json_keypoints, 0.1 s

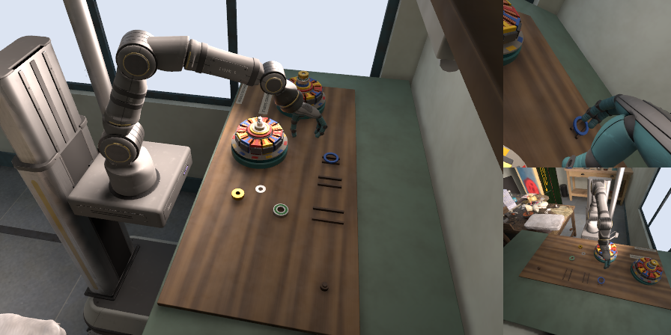R 543 142 101, -1 -1 -100, 96 27 -1, 52, tips 13 7 104, 20 72 105, 5 71 105. Base. Camera 545 -699 765, -13 71 -69, 98 18 0
{"arm": {"points": [544.0, 143.2, 221.2, 508.7, 132.5, 101.5, 578.1, 151.9, 101.0], "thumb": [12.7, 7.0, 104.5], "index": [20.2, 71.8, 105.4], "middle": [5.3, 71.5, 105.1]}, "base": [0.0, 0.0, 0.000]}

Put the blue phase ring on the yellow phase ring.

{"arm": {"points": [586.2, 139.8, 210.9, 559.7, 115.6, 90.8, 613.5, 164.3, 91.0], "thumb": [13.0, 6.5, 104.4], "index": [20.3, 72.0, 105.4], "middle": [5.3, 71.7, 105.1]}, "base": [0.0, -0.1, 0.000]}
